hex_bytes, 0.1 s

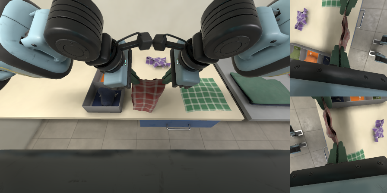R 72 259 260, -28 89 35, 0 -36 93, 2. L -32 253 252, 35 87 35, 0 38 -93, 2. Base. Head 0 54. Camera 1350, 0 81 59, 100 0 0

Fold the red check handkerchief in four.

82377480B8167F77F6FFF7D488A7FC7F47F67EFFFE800800800800800
